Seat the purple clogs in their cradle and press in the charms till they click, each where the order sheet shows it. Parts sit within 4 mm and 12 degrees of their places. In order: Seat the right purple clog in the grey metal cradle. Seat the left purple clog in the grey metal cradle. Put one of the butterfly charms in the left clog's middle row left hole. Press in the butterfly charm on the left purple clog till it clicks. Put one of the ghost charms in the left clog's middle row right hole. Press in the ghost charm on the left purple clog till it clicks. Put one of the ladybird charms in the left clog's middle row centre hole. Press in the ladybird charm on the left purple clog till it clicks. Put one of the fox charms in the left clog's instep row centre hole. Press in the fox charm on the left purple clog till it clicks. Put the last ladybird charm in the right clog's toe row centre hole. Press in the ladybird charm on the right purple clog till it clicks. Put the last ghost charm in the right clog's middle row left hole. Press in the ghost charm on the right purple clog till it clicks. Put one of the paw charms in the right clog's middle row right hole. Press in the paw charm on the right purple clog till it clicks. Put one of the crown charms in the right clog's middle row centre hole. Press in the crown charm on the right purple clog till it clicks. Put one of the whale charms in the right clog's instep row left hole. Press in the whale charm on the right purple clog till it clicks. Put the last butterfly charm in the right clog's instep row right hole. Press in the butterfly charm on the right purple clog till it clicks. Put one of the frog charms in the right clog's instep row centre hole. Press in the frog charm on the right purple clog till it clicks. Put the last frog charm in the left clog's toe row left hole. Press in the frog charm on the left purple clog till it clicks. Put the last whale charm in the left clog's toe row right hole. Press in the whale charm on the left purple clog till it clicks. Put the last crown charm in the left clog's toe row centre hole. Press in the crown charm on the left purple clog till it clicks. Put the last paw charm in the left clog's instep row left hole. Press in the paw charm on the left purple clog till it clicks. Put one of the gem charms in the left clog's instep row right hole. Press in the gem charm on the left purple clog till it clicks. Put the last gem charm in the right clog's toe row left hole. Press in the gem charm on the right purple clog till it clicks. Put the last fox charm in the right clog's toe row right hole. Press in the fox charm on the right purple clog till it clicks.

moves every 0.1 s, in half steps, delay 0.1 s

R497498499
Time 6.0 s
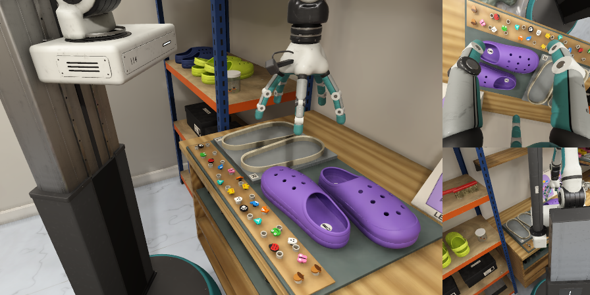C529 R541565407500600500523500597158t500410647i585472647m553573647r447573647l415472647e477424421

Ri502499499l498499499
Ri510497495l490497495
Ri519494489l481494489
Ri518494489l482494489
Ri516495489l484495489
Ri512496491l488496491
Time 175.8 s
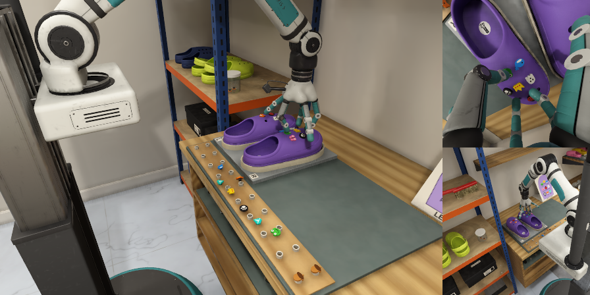C529 R555603466496600498590504543051t500468646i613464629m520527646r480527647l387463629e486472445

R498526498
Rt500496502
Rt500496503
Rt500495504
R498520498t500495503m499499500r501499500
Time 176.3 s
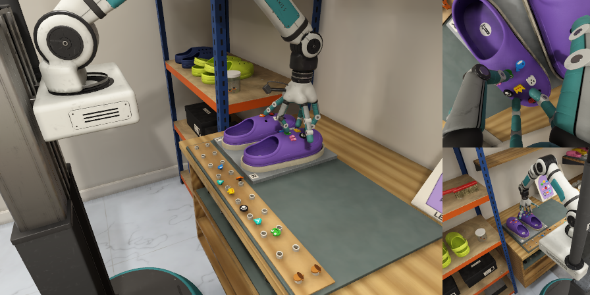C529 R555604466495600497590506543050t500468644i613464629m520527646r480527647l387463629e486473445

R498510498t500500502m497496500r503496500
R497494494503502494500t500503502m495493500r505493500
R490472475503512494500t500507502m497496500r503496500
R483456448502524496500t500505501m497496500r503496500
R472470421500536496500t500504500m497497500r503496500
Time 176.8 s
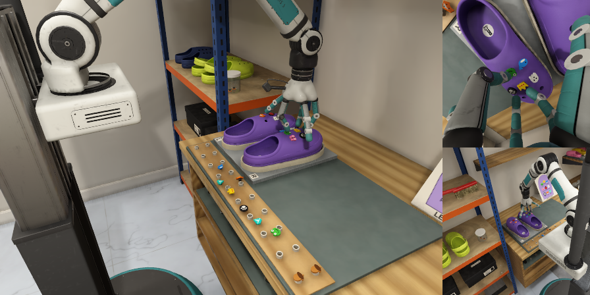C529 R554600463496600498593504537039t500473647i613464629m516522647r484522647l387464629e484470443

R465496404500544496500t500502499m499499499r501498499
R466516402500550498500t500504498i497501503m498497498r502497498l504501503
R469520404500554498500t500501500i500499500m501500500r501500500l499500500
R467522406500558498500t500502500i499500502m499498500r502498500l501500501
R467522408498560498500t500502500i495502504m498498500r502498500l503501503
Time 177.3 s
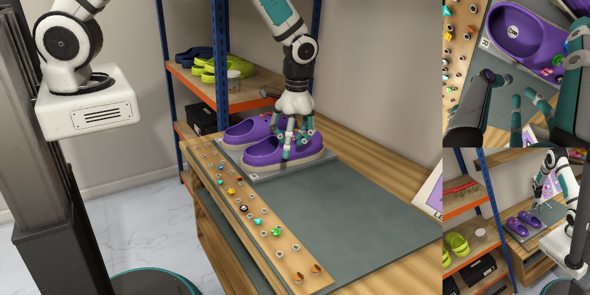C529 R546601438499600500600501493031t500477646i612463630m515519646r486519646l388464630e480462432

R467522408498560498500t500502499l506502505
R469520410500558498500t500499501i502500498m501501501r499501501l498499498
R469520410500558500500i505498496m501501501
R469522408500560500500
R467524406500558500500
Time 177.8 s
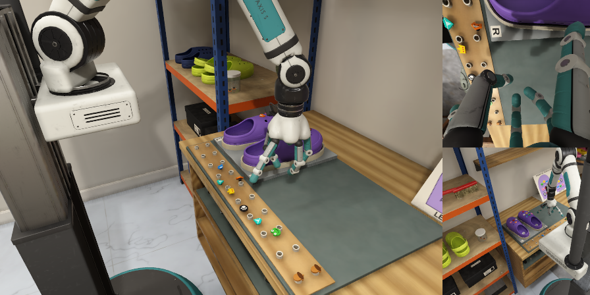C529 R537608413500600500580500440030t500477647i609465633m514519646r487519647l388463630e479461419

R465522406498554500500i503499497
R467522404498550500500
R467524404498546500500
R467528408500538500500
R470528421500528500500
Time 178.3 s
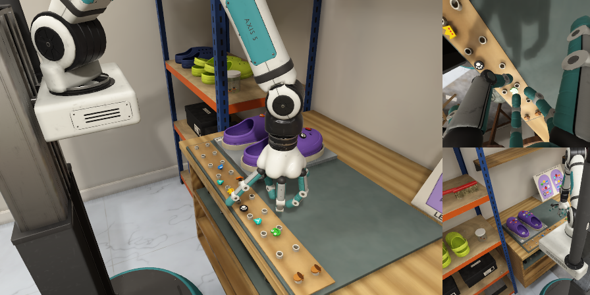C529 R528615385500600501540501408031t500476647i612463630m514519646r487519647l387463629e479465401

R479526448498516500500
R490524475
R497514492
hold
hold
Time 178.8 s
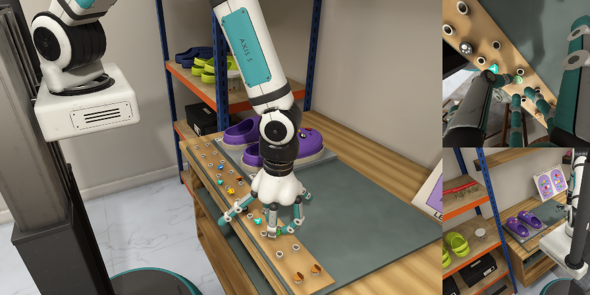C529 R526621377500600500534500406031t500476647i612463629m514519646r486519647l387463629e481468396

hold
hold
hold
R498498502
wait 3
R500508502
R504518504
R504522504
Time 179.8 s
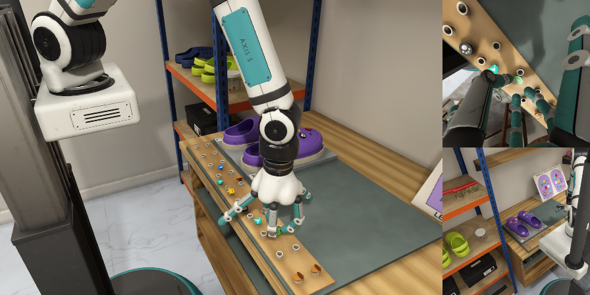C529 R526621378500600500534500406031t500476647i612463629m514519646r486519647l387463629e481469396

R502520502
R498512500
hold
hold
hold
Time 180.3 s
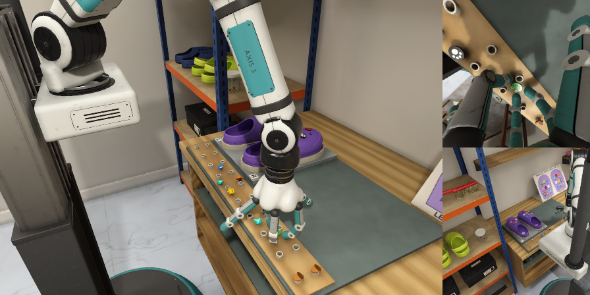C529 R526626378500600500534500406031t500476647i612463629m514519646r486519647l387463629e484472396

Rt500502500m499499500r501498500
Rt500506500m497496500r503496500
Rr503495500
Rt500506500m497496500r503495500
Rt500505500m497496500r503495500
Rt500502499m499499499r502498499
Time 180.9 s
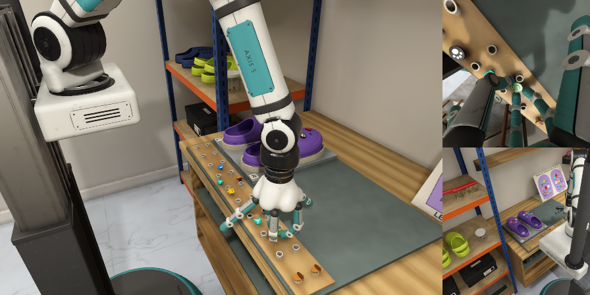C529 R526626378500600500534500406021t500482647i612463629m511515647r489515647l387463629e484472396

Rt500504497i497501503m498497497r503497497l504501503
Ri494502505l506502505
R498496500i494502505m498497498l506502505
R500484500i495502504l504502504
R499466506500498500500i494502504l504502504
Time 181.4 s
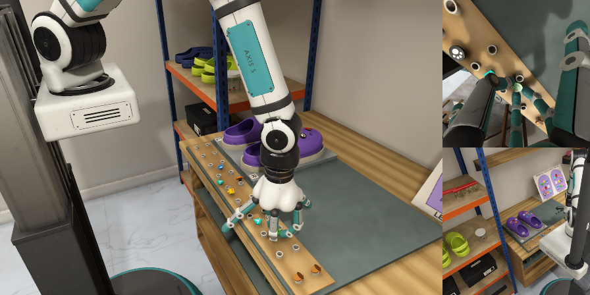C529 R526625378500600500534500406019t500483647i607465634m511515646r490514647l392465633e484472396

R501444526500488500500i494502504l505502504
R507430549500478500500
R510438577500464500500
R514456596500454500500i498501501l503501502
R516468604500448500500
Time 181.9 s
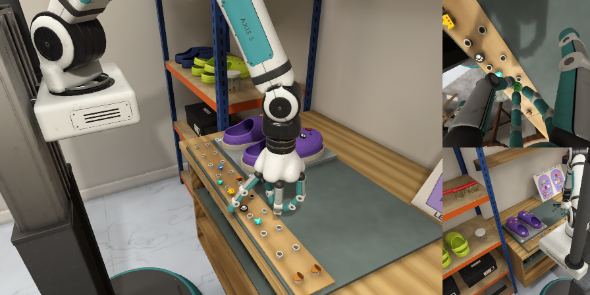C529 R528612388500600500549499413020t500483647i601467638m511515646r490514647l398467638e478462404

R516474604502444500500
R516476600502440500500
R514478598502438500500
R516478596500436500500
R517478594500434500500
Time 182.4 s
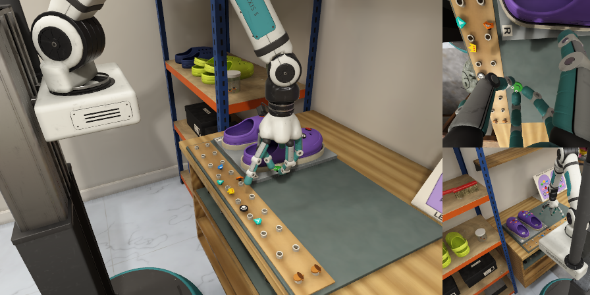C529 R533605416500600500587500450020t500483647i599468639m511515646r490514647l400468639e476458420

R515478594502432500500
R515478592502432500500
R515478592498432502500
R515480592496432504500
R515480592493432505500
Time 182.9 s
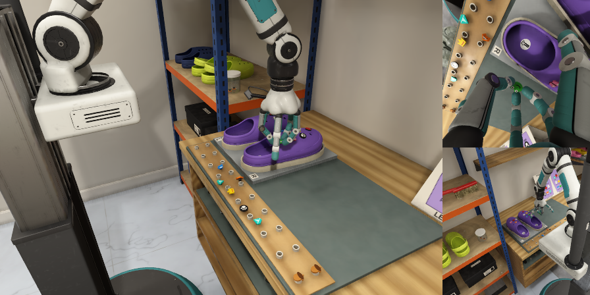C529 R538599442500600498599500512020t500483647i599468639m511515646r490514646l400468639e475457433

R515480590489432507500
R515478590487432509500
R513480592485434511500
R515478592485434513500
R515478592484436515500
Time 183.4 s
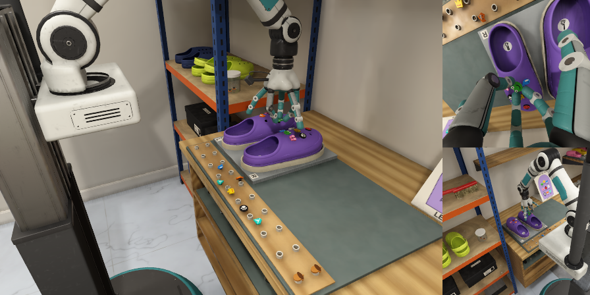C529 R542594470496599484567514573020t500483647i599468639m511515646r490514646l400468639e476464451

R517478594486438517500
R517480594488440519500
R516480596490442521500
R516480598492444521500
R516490598494448519500
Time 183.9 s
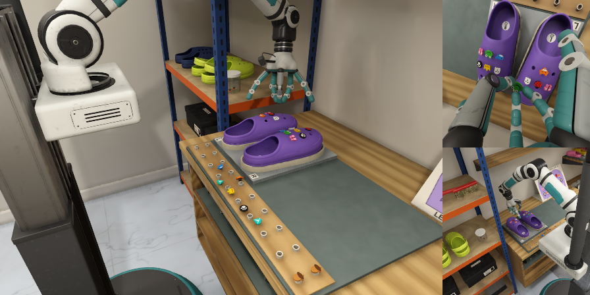C529 R547588493493595470518531593020t500483647i599468639m511515646r490514646l400468639e479475464

R517506594498452518500
R511540567501460514500
R506568537501466512500
R501566510501480506500
R500544498502492502500
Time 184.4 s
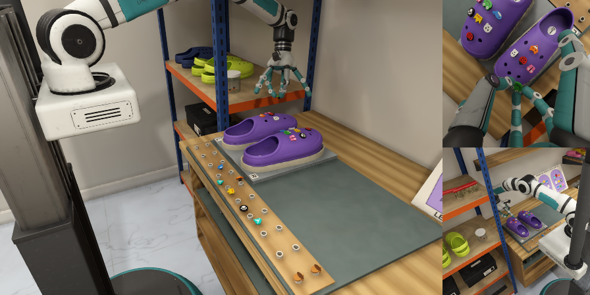C529 R550597515491593463471533590020t500483647i599468639m511515646r490514646l400468639e483500477

R499520494
hold
hold
hold
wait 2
R499498494
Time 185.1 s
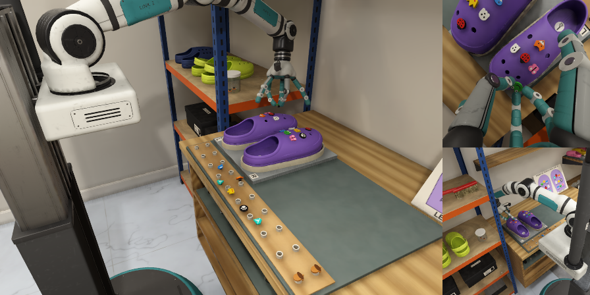C529 R550602514491593464470532590020t500483647i599468639m511515646r490514646l400468639e483501478

hold
hold
hold
R497502494502498500500
R493510491502496500500
R491518489502494502500
